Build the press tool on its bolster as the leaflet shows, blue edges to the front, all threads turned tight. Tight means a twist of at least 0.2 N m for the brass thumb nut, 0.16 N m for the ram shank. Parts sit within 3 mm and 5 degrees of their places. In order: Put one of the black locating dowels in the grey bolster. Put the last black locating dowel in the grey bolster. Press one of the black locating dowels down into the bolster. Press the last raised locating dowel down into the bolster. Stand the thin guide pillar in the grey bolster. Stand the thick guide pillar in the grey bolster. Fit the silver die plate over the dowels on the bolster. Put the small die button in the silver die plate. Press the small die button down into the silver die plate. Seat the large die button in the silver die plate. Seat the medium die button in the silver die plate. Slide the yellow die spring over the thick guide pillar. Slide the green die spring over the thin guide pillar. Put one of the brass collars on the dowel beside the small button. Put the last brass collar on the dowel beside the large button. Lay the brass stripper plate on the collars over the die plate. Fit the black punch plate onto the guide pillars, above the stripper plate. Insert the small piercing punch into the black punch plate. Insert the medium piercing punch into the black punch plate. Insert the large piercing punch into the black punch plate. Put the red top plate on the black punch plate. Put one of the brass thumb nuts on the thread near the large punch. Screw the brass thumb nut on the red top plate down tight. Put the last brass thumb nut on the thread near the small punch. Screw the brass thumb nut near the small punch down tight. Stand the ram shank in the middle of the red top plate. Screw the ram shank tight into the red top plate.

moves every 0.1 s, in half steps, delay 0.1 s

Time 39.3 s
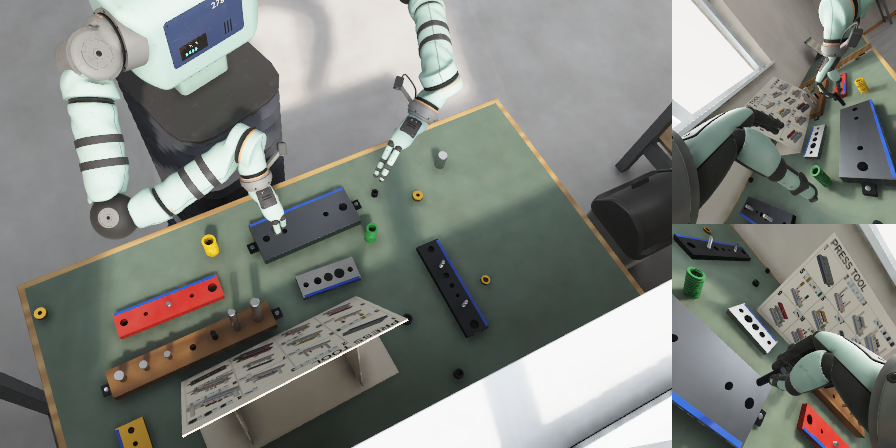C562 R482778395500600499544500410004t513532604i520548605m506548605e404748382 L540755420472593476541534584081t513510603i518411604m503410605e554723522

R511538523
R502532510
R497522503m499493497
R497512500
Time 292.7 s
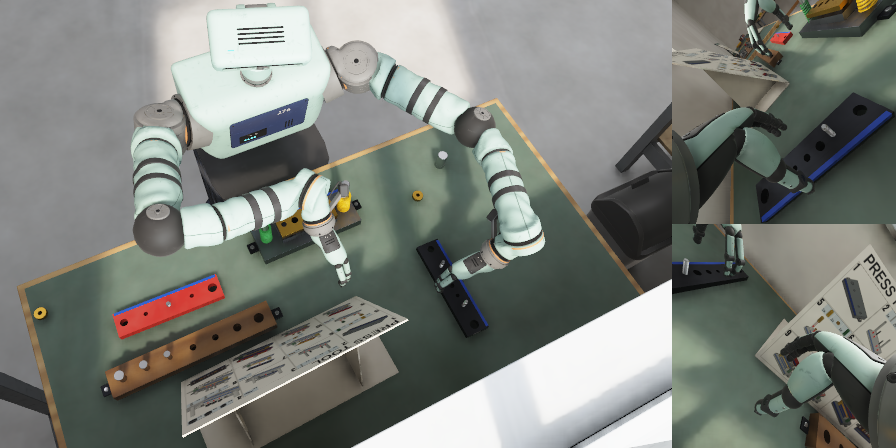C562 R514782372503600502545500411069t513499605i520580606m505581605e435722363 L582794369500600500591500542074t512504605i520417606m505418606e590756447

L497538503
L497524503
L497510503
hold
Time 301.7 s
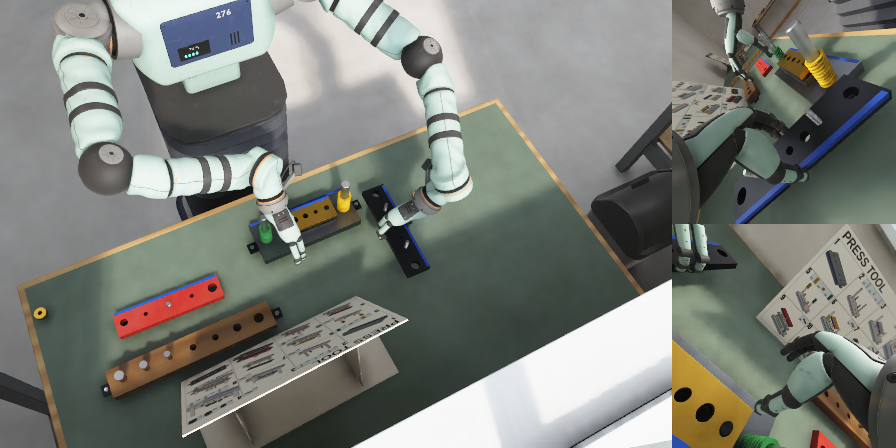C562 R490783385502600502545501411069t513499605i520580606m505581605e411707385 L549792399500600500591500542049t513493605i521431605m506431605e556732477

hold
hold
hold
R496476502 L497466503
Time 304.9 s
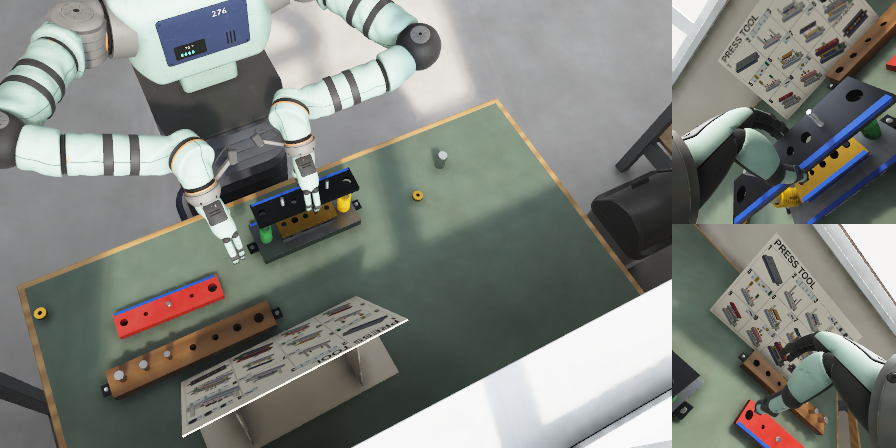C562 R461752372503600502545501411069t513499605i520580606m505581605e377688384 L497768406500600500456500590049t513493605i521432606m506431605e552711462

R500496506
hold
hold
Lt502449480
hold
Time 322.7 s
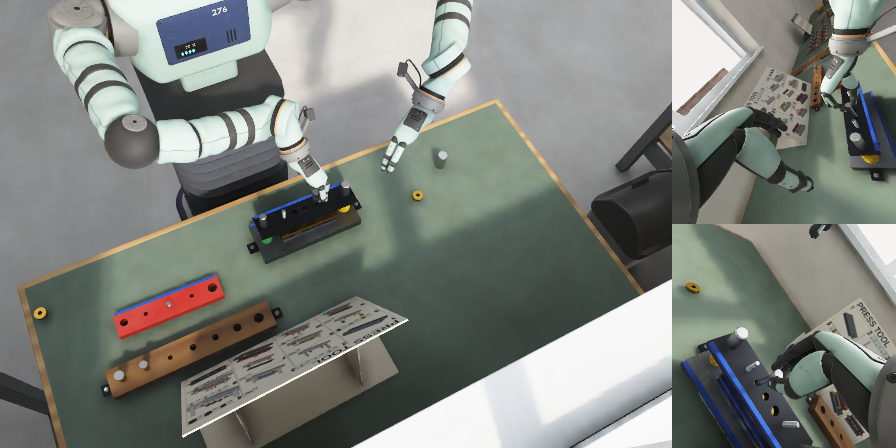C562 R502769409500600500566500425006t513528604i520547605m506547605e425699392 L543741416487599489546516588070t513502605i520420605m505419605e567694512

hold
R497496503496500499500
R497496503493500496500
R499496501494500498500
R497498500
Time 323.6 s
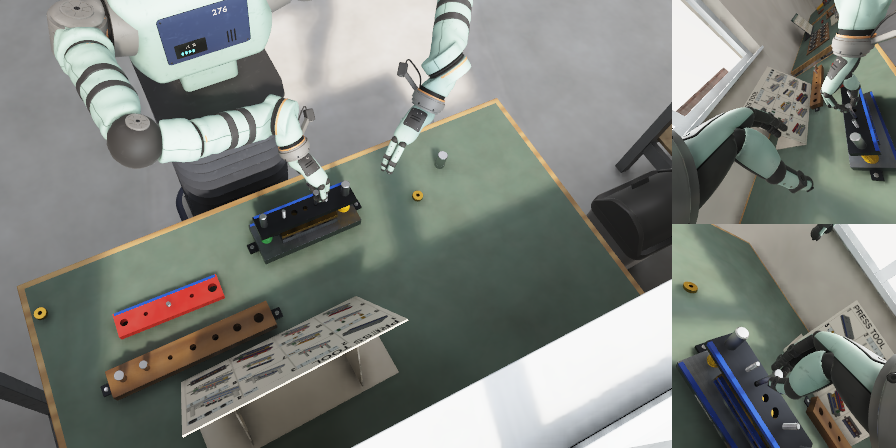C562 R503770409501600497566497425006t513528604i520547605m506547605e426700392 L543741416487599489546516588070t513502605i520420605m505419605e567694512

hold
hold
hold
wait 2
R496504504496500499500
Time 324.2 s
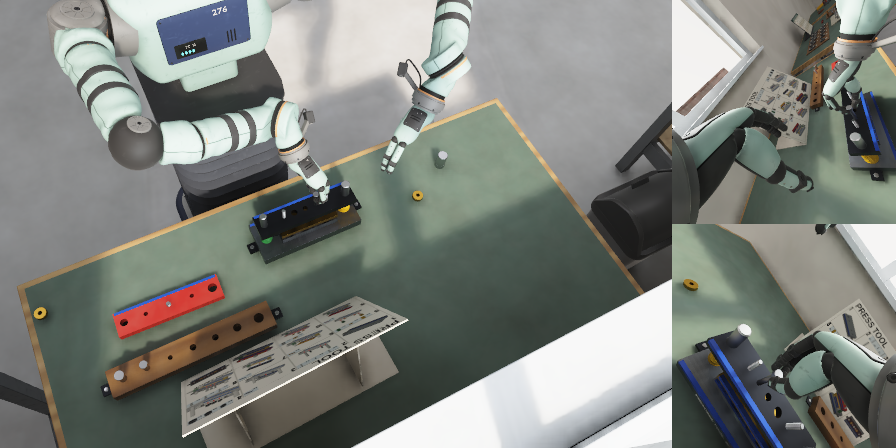C562 R503771409501600497566497425006t513528604i520547605m506547605e426701392 L543741416487599489546516588070t513502605i520420605m505419605e567694512

R496510507493500496500
R498520506494500498500
R497528500
R496526499
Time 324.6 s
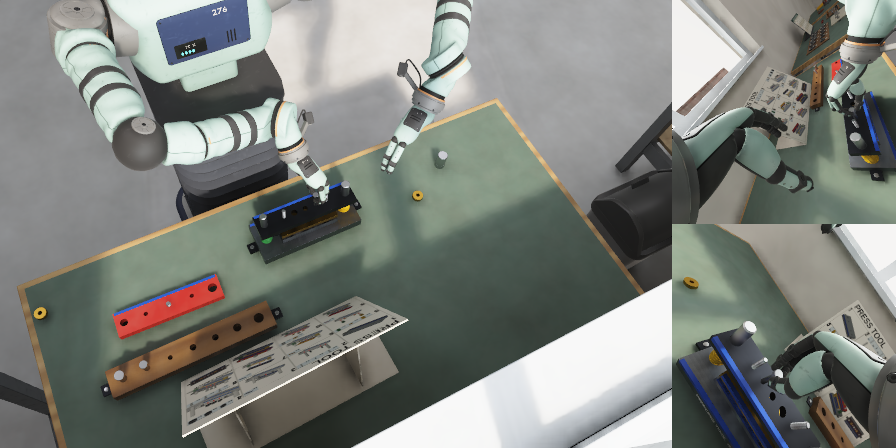C562 R503774410503600493566493425006t513528604i520547605m506547605e427703393 L543741416487599489546516588070t513502605i520420605m505419605e567694512

R497518500
R497512500
R497508500
R497504500
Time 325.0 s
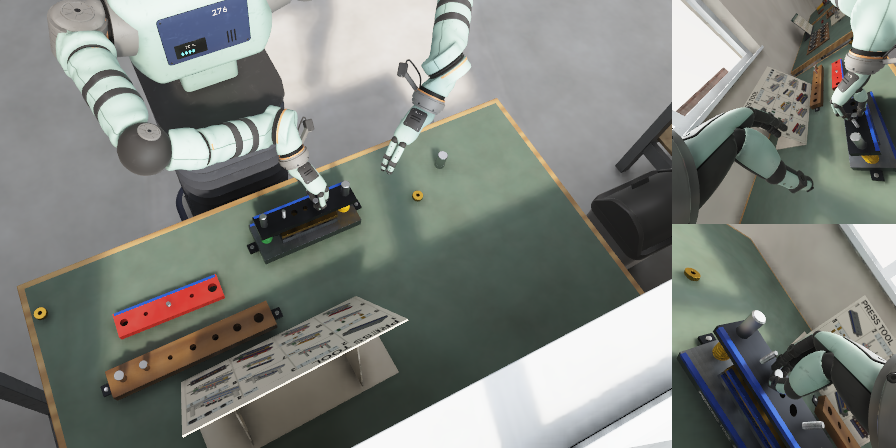C562 R503779409502600493566493425006t513528604i520547605m506547605e428707393 L543741416487599489546516588070t513502605i520420605m505419605e567694512

hold
hold
hold
hold
Rt500505499i500497499m500497499
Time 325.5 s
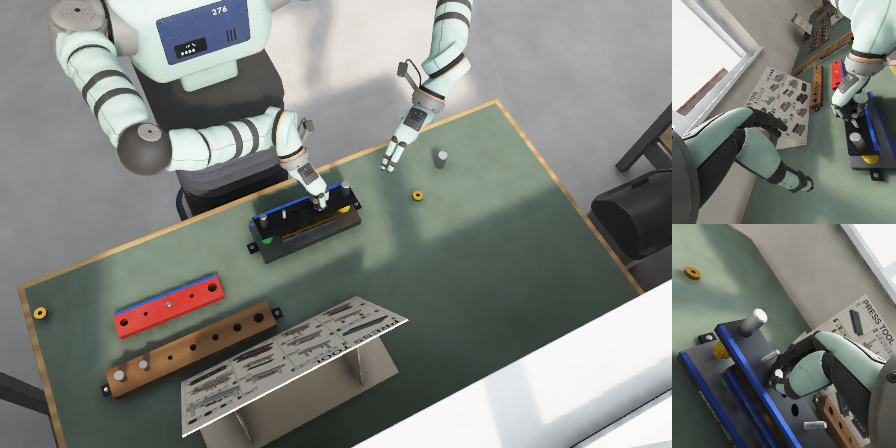C562 R503780409503600493566493425006t513528604i520548606m506547605e428707393 L543741416487599489546516588070t513502605i520420605m505419605e567694512

R496500502t499500500i500499500m500499500
Rt500499500i500501500m500501500
Rt500498500i499502500m500502500
Rt500497500i499502500
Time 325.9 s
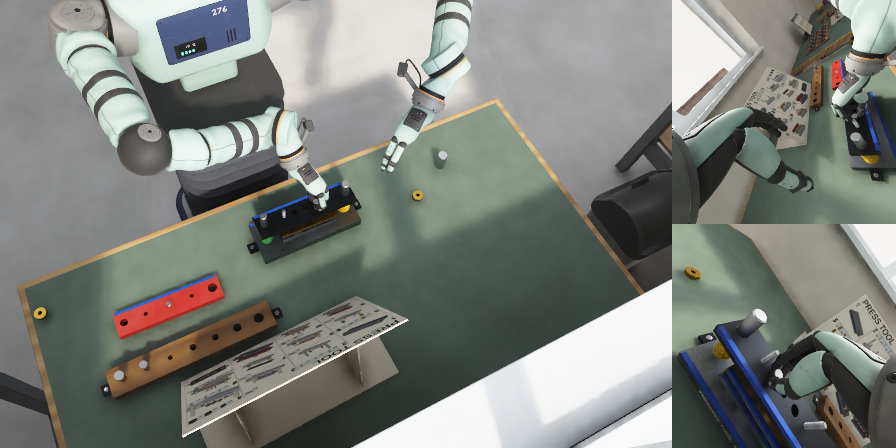C562 R503780409503600493566493425008t513527604i520549606m506549606e428707393 L543741416487599489546516588070t513502605i520420605m505419605e567694512

Rt500496500i500503499m500503499
Rt500489500i500511499m500511499
Rt500486501
Rt500485501i500507500
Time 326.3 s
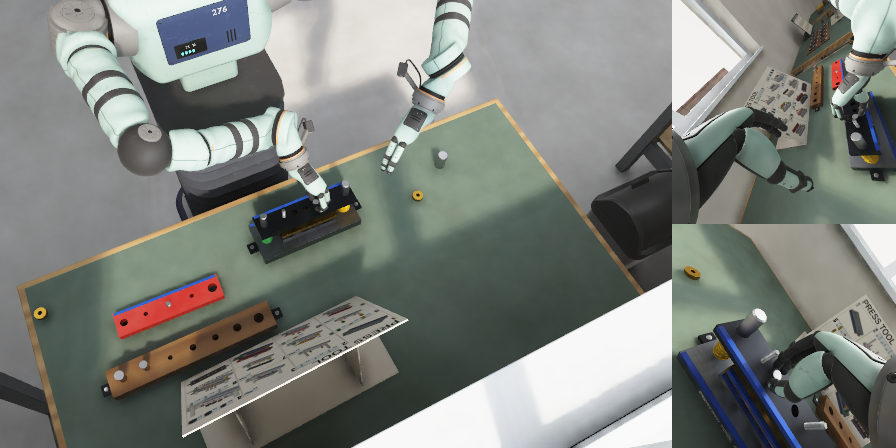C562 R503780409503600493566493425019t513524603i520556605m506556605e428707393 L543741416487599489546516588070t513502605i520420605m505419605e567694512

Rt500487501m500502500
R496490502t499489500
R496472502t499491500
R490452494500502500500t500501500
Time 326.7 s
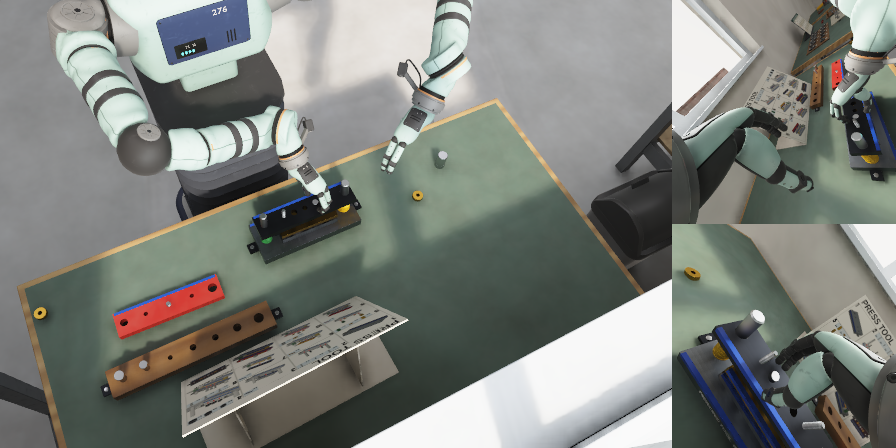C562 R502778409502600493566493425037t513511604i520560605m506560605e428707393 L543741416487599489546516588070t513502605i520420605m505419605e567694512

R479436481500504500500t500508501
R461444463501504501500
R440468441501506501500t500506500
R424490425503506500500e419486468
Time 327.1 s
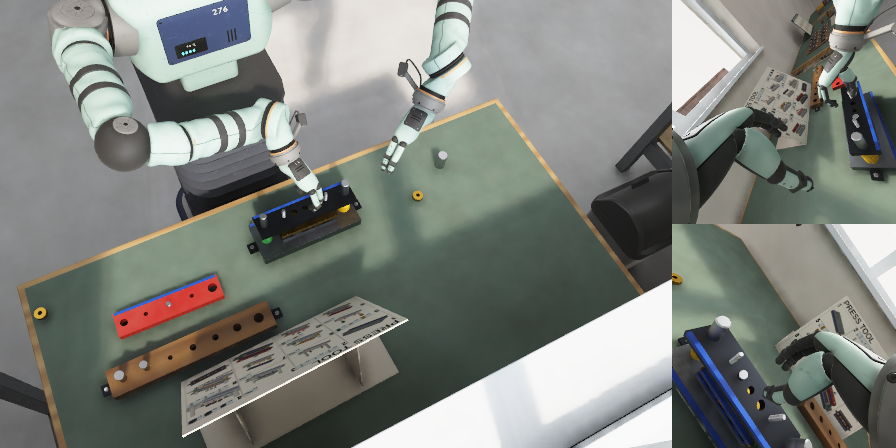C562 R496767403502600494564494423031t513516605i520560605m506560605e421699390 L543741416487599489546516588070t513502605i520420605m505419605e567694512

R417504416503506500500
R415508415501508501500t500501500
R417508416501508501500
R417510416501506501500
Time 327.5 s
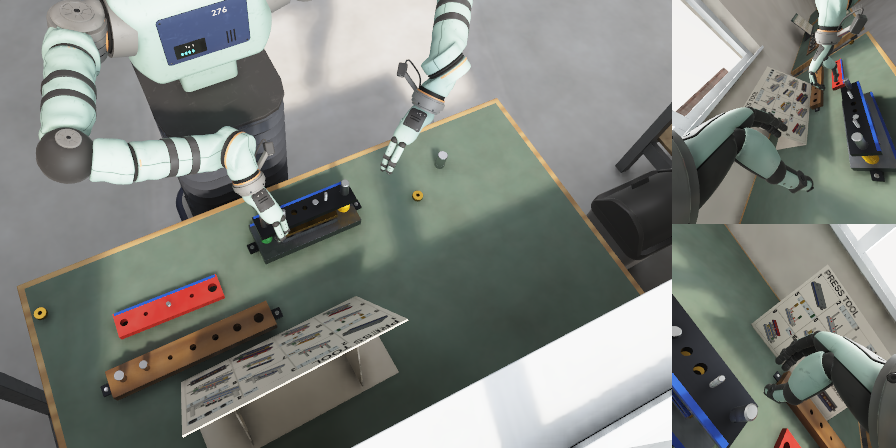C562 R481768387502600495560495420029t513518604i520560605m506560605e400697383 L542741415487599489546516588070t513502605i520420605m505419605e567694512

R414510416501506501500
R414508416501506501500e419496504
R415508415501508501500
R415510415500508500500
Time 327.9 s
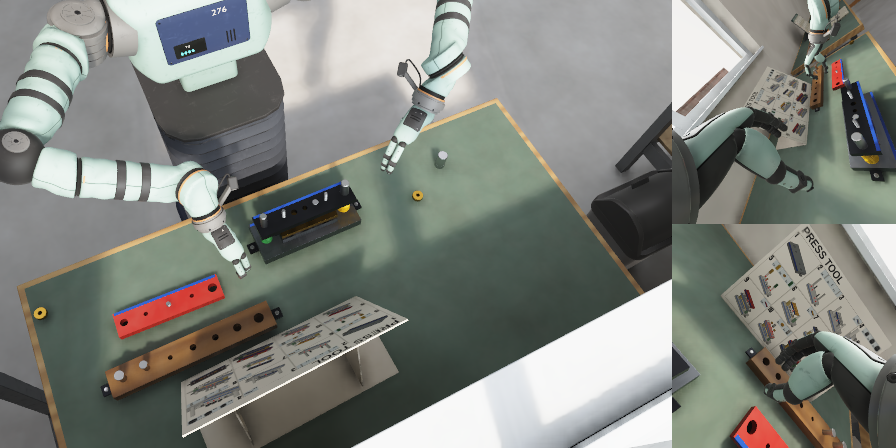C562 R460771365501600497556497417029t513519604i520560605m506560605e380698382 L542740416487599489546516588070t513502605i520420605m505419605e567694512

R417510416500506500500
R415508415501506501500
R417508416501508501500
R417508416500508500500e469496510
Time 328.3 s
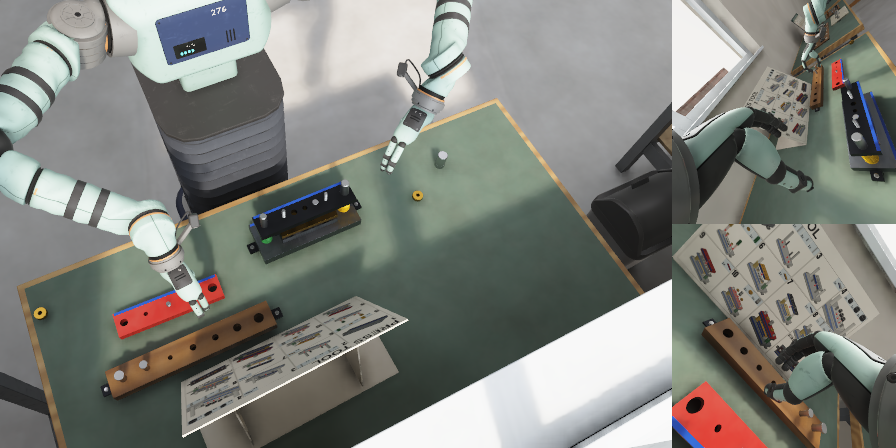C562 R441774345500600498551498414029t513519604i520560605m506560605e365698385 L542740416487599489546516588070t513502605i520420605m505419605e567694512

R417508416500506500500
R421508420501506501500
R427510425501506501500
R441518443500506500500
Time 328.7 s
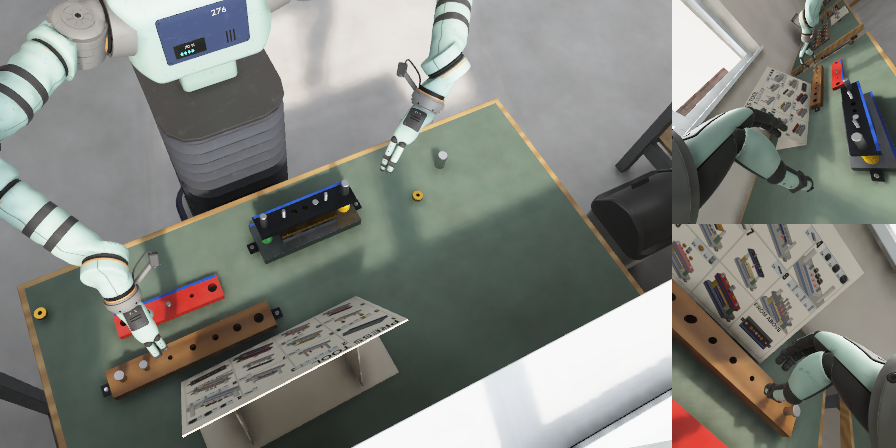C562 R424776327500600500547500412029t513519604i520560605m506560605e360698387 L542740416487599489546516588070t513502605i520420605m505419605e567694512

R462534464500504500500
R481540483
R491532495499502501500
R499518501
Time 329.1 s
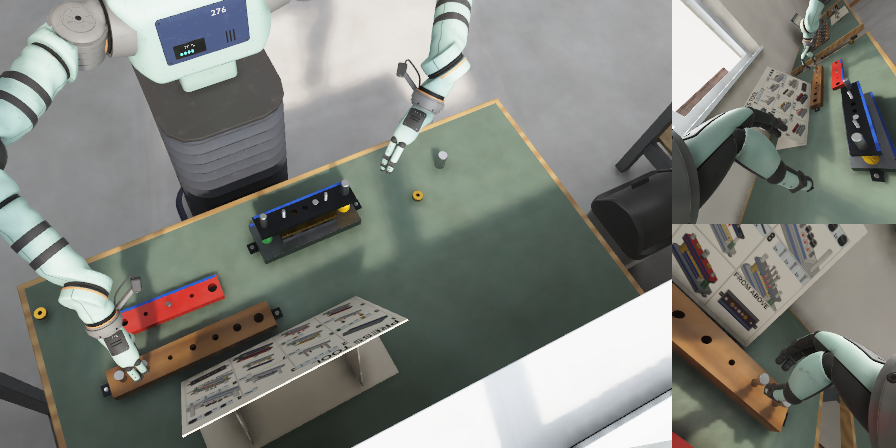C562 R417783319500600501545500411029t513519604i520560605m506560605e360703386 L542740415487599489546516588070t513502605i520420605m505419605e567694512

R500506503
hold
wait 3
R500496503
R502496504
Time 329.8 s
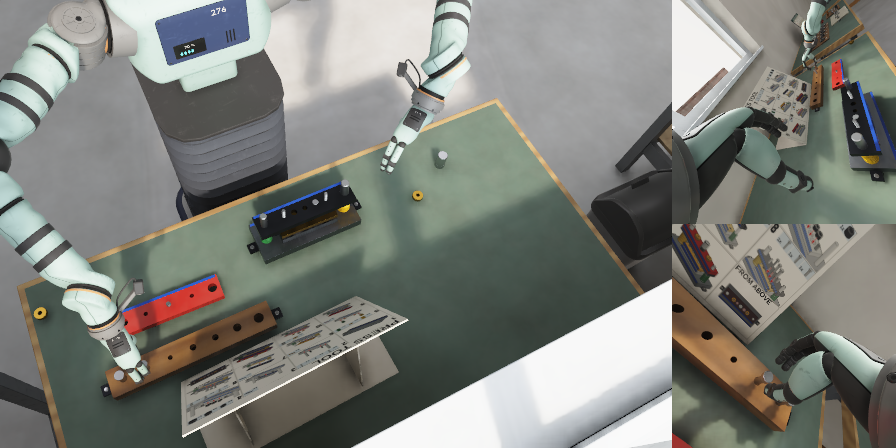C562 R416786319500600500544500410029t513519604i520560605m506560605e361705386 L542740416487599489546516588070t513502605i520420605m505419605e567694512

hold
hold
hold
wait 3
R500508500
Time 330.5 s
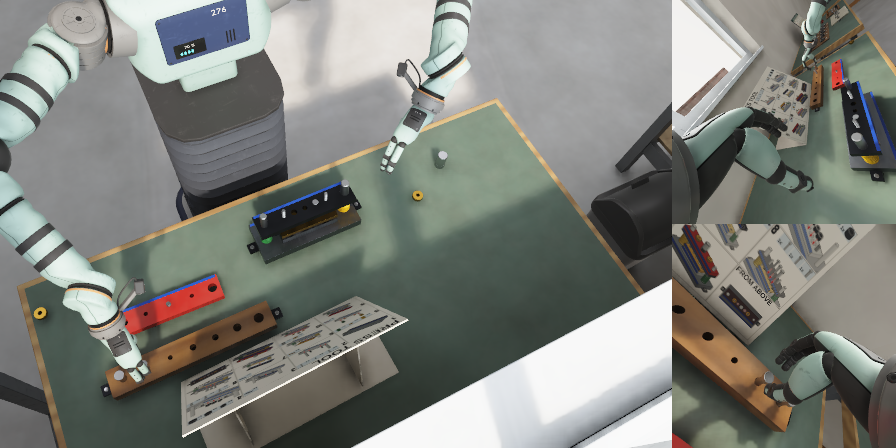C562 R417786319500600500544500410029t513519604i520560605m506560605e361705386 L542740415487599489546516588070t513502605i520420605m505419605e567694512

R501520501
R501522501
R499518501
R499510501
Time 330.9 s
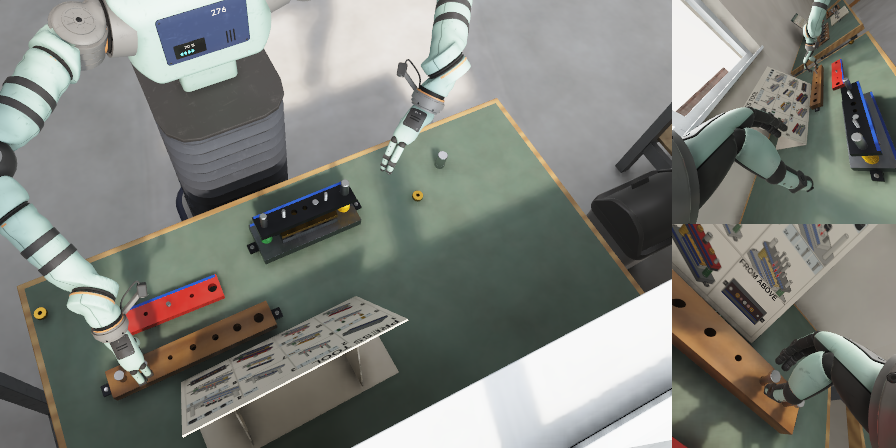C562 R417790319499600500544500410029t513519604i520560605m506560605e363707385 L542740415487599489546516588070t513502605i520420605m505419605e567694512

R500502503500500497500
hold
hold
Rt500502500i500498500m500498500
Rt500505500i500496500m500495500
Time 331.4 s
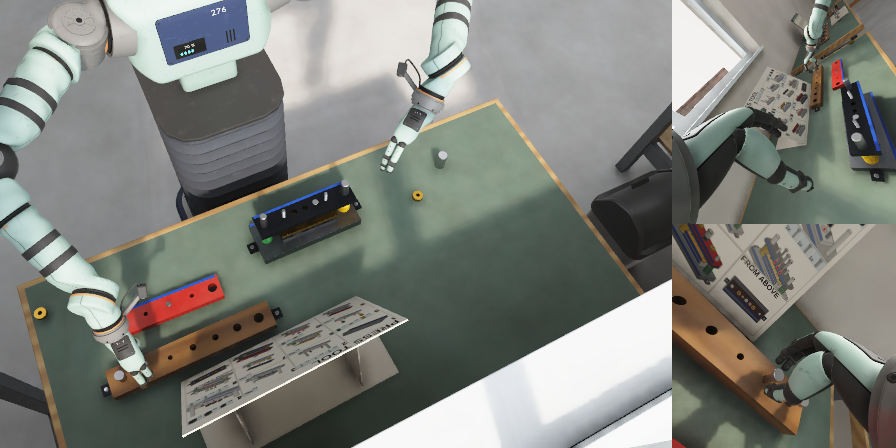C562 R417792319501600500544500410029t513519604i520560605m506560605e363709385 L542740416487599489546516588070t513502605i520420605m505419605e567694512

Ri500496500
Rt500504500i500496500m500495500
Rt500504500i500496500m500495500
Ri500496500m500495500
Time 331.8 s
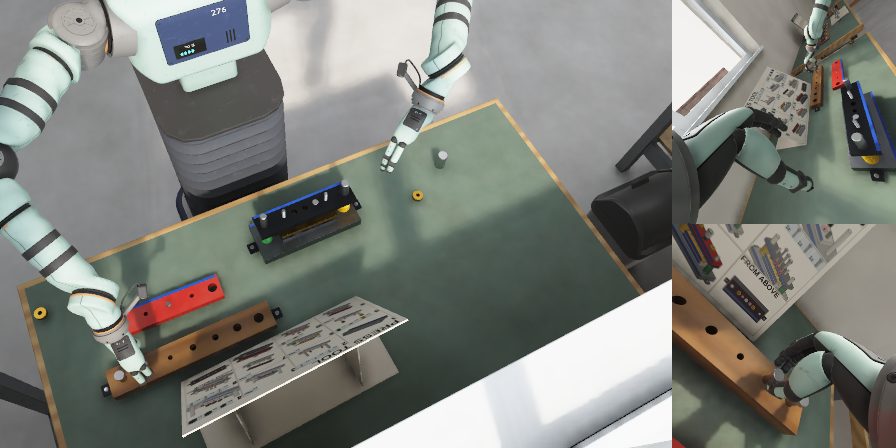C562 R417792319501600500544500410019t513523604i520556605m506555605e363709385 L542740415487599489546516588070t513502605i520420605m505419605e567694512

Rt500504500i500496500m500495500
Rt500504500i500496500m500495500
Rt500499500i500496500m499500500
Ri500495500
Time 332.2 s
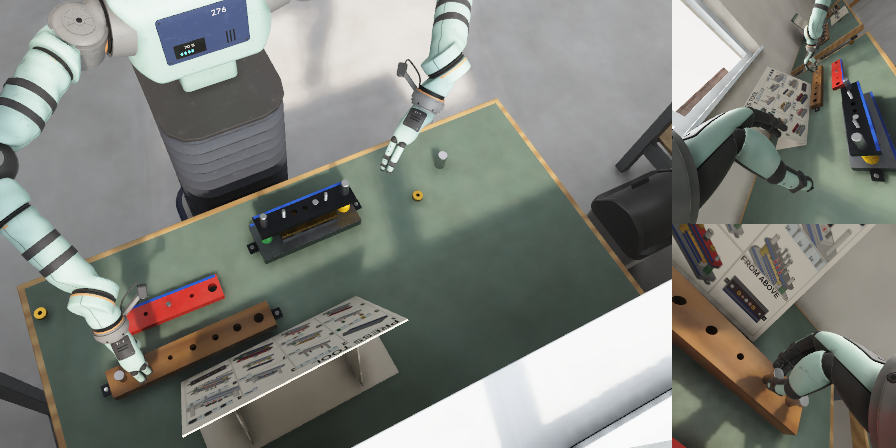C562 R417792319501600500544500410012t513526605i520551605m506550606e363709385 L542740416487599489546516588070t513502605i520420605m505419605e567694512

Rt500505499i500499500m500497499
Rt500511497i499499499m500495498
Rt500509498
Rt500509498i499498499
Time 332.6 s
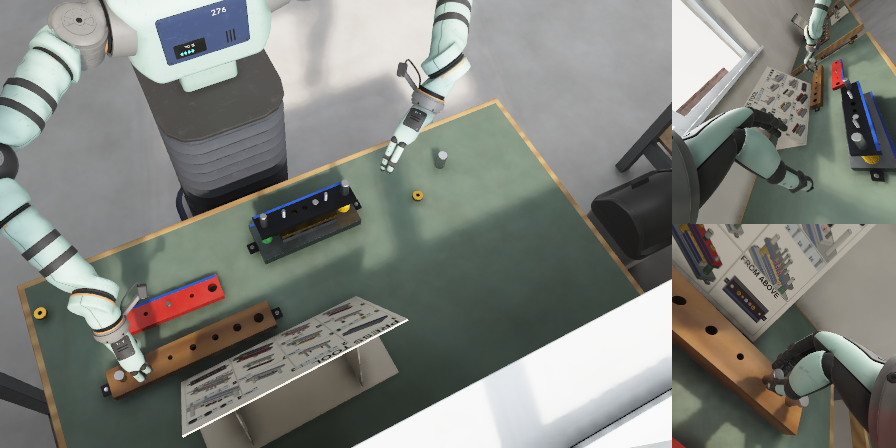C562 R417792319501600500544500410011t513526605i520550606m506550605e363709385 L542740415487599489546516588070t513502605i520420605m505419605e567694512

Ri500497499m500495498
hold
hold
R499478501
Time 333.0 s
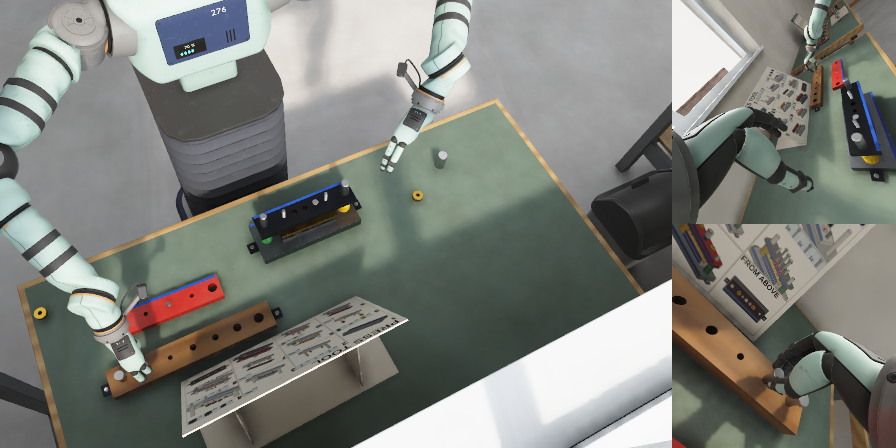C562 R417792319501600500544500410010t513527605i520550605m506550605e363709385 L542740416487599489546516588070t513502605i520420605m505419605e567694512

R500456503t501509497
R503430508500496500500m499494498e490454505
R508412515i499496499
R526406534500494500500t500510497m499493497
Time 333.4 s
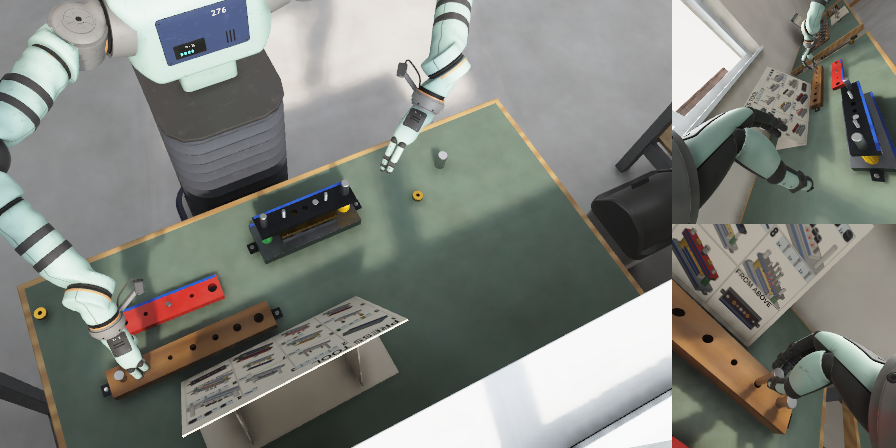C562 R417786319501600500545500410010t513527605i520550605m506550606e361703386 L542741415487599489546516588070t513502605i520420605m505419605e567694512

R546414554500494500500t500511497i499495498
R563438571501494501500
R576462583501492501500
R581480590500492500500i499496499
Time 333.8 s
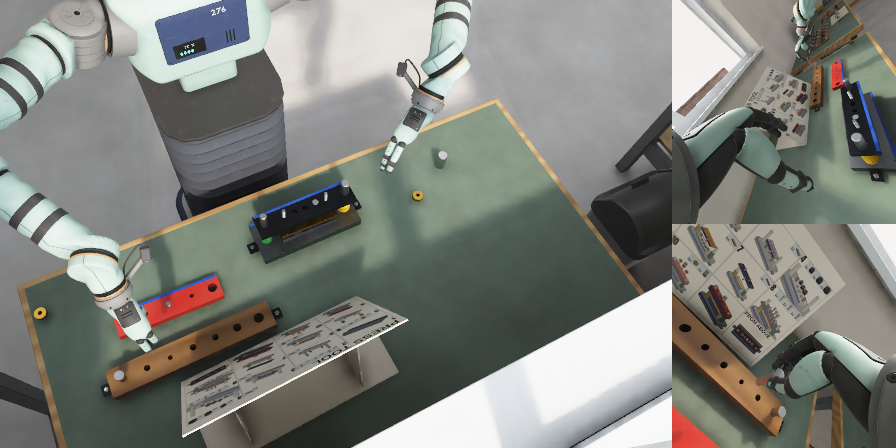C562 R427766330500600500549500413009t513527604i520550605m505550605e358693388 L542740416487599489546516588070t513502605i520420605m505419605e567694512

R584488593501494499500
R584492593501494499500e550490486
R581492593500492500500
R579492591501492501500
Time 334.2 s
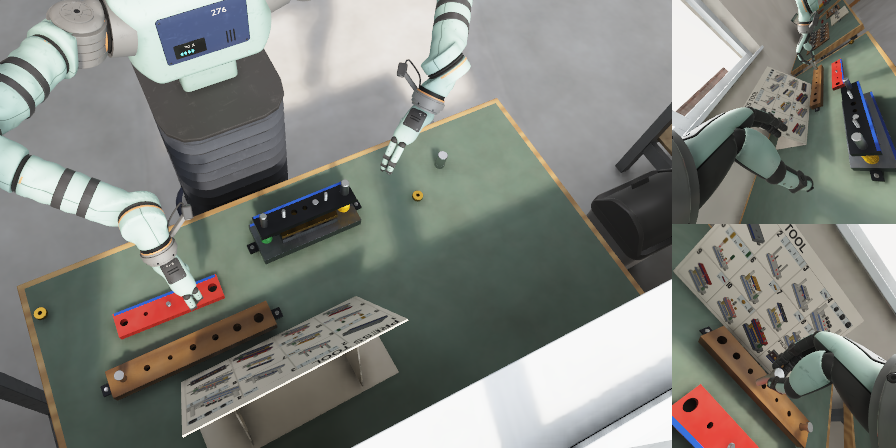C562 R443763347500600500553500415009t513527604i520550605m505550605e366690386 L542741415487599489546516588070t513502605i520420605m505419605e567694512

R581492593503492500500
R581492593501494499500
R581490590500494500500e588494495
R579492591500492500500e592488501
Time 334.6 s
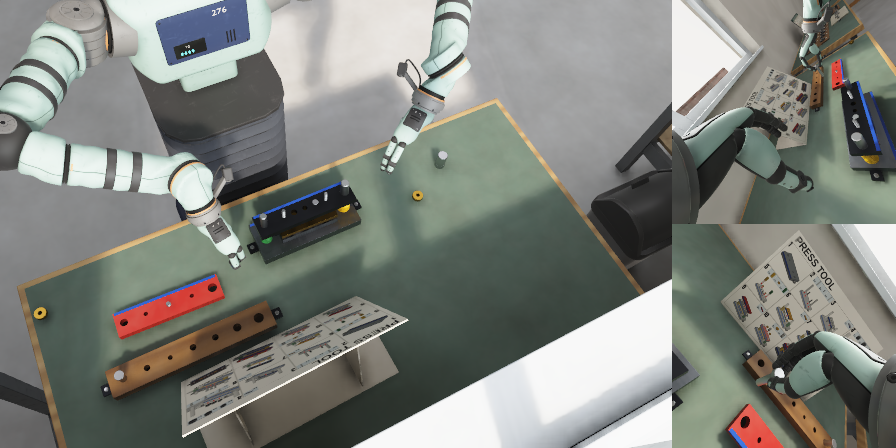C562 R464762370500600500558500418009t513527604i520550605m505550605e381689384 L542741416487599489546516588070t513502605i520420605m505419605e567694512

R579490591501492499500
R579490591501494499500
R579490589501494499500
R569494579500492500500
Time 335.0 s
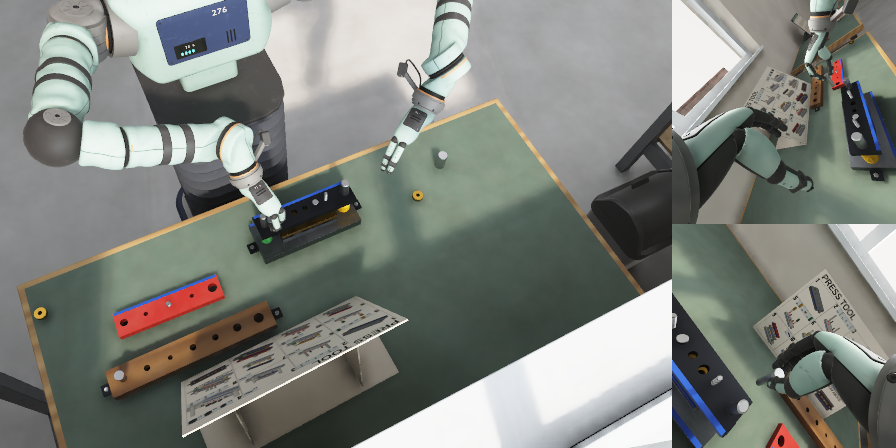C562 R482761391500600500562500422009t513527604i520550605m505550605e402687385 L543741416487599489546516588070t513502605i520420605m505419605e567694512

R557500569500494500500
R538518547501496499500
R520534526500496497500
R505534510t500509497
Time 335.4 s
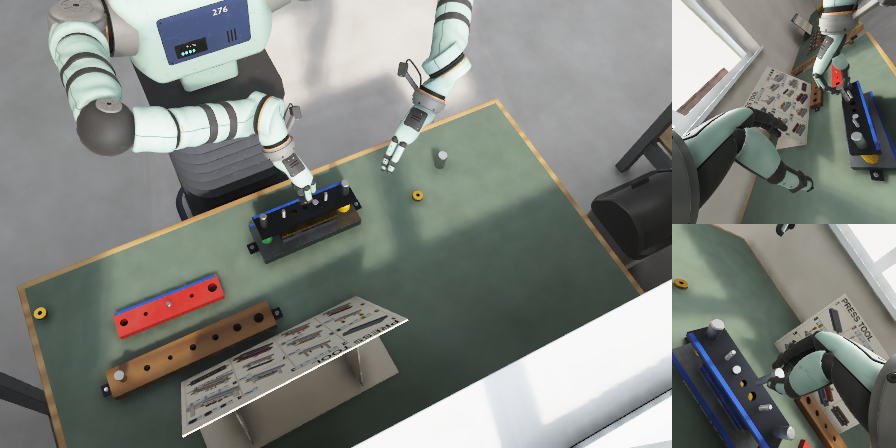C562 R495761405499600501565501424009t513527604i520550605m505550605e419688391 L543741416487599489546516588070t513502605i520420605m505419605e567694512

R497524503t500507498i499497499m500495498
R496510499
hold
R497498503
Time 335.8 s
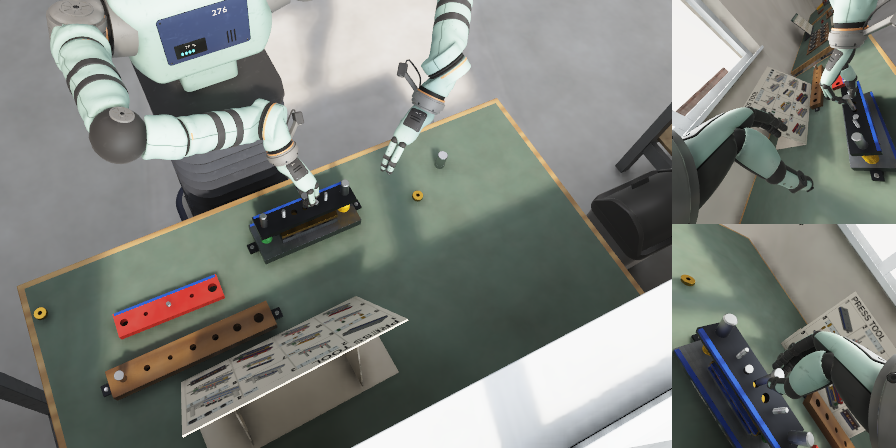C562 R497768406500600500566500425010t513527605i520550605m505550606e421693391 L542741415487599489546516588070t513502605i520420605m505419605e567694512

hold
hold
R497496500
hold
hold
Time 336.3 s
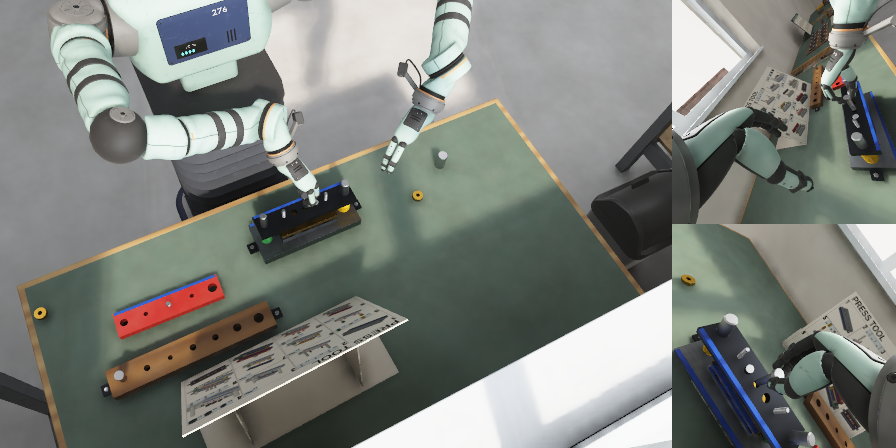C562 R497768407500600500566500425010t513527605i520550605m505550606e421693391 L543741416487599489546516588070t513502605i520420605m505419605e567694512

hold
hold
R494496500
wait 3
R497498500499500501500
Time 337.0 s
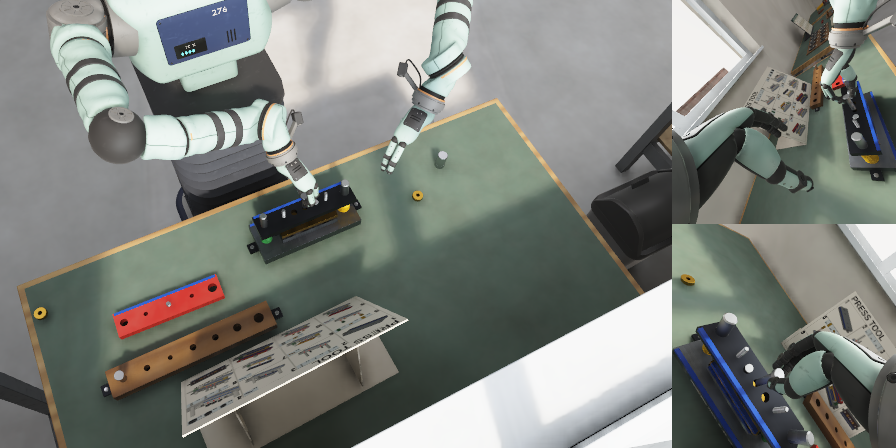C562 R496768406500600500566500425010t513527605i520550605m505550606e421693391 L543741416487599489546516588070t513502605i520420605m505419605e567694512

R497498503496500502500
R497496503496500502500
Rt499507498
R497502500
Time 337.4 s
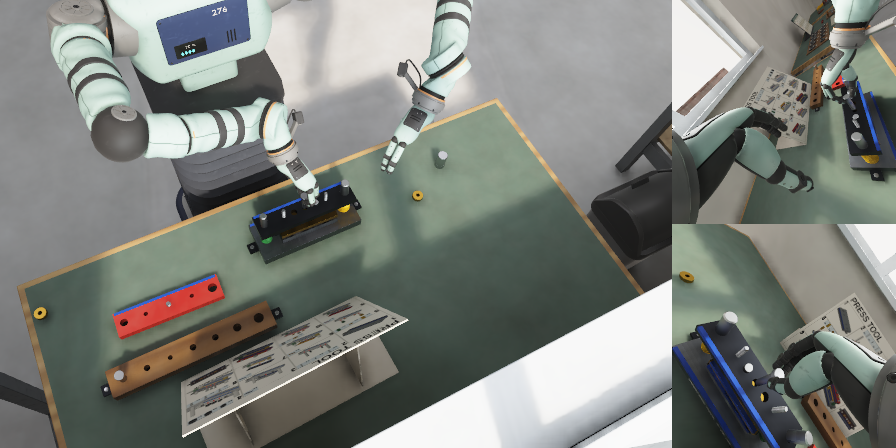C562 R496768406499600498566499425010t513527605i520550605m505550606e422693391 L543741416487599489546516588070t513502605i520420605m505419605e567694512

R497508500
R496510502
R496508502
R499504501
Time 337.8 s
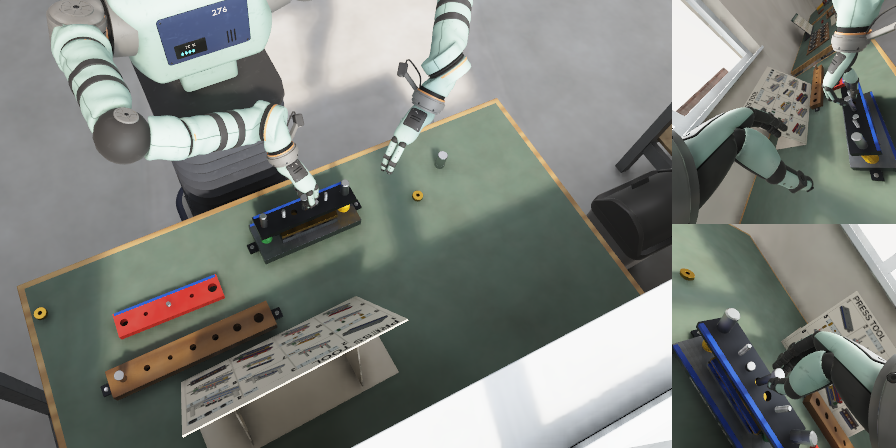C562 R496770406499600498566499425010t513527605i520550605m505550605e422694391 L543741416487599489546516588070t513502605i520420605m505419605e567694512

Rt500509498i500497499m500494498
Rt500510497m500494497
Rt500511497i500496499
Rm500494497
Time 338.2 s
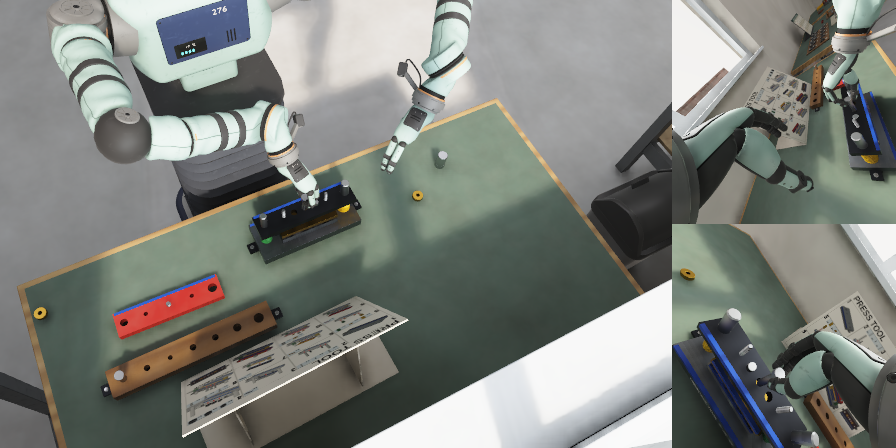C562 R497771407499600498566499425010t513527605i520550605m505549605e422694391 L543741416487599489546516588070t513502605i520420605m505419605e567694512

hold
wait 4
R494498500500500497500
R494494500500500494500
R494494500498500493500
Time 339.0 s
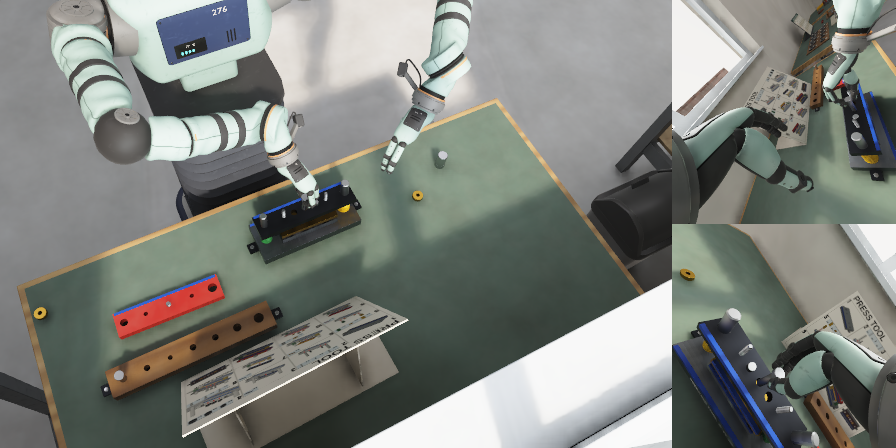C562 R496771407500600498566499425009t513527605i521550605m505549605e422694391 L543741416487599489546516588070t513502605i520420605m505419605e567694512

R496494502
R497496503500500497500
R497496503
hold
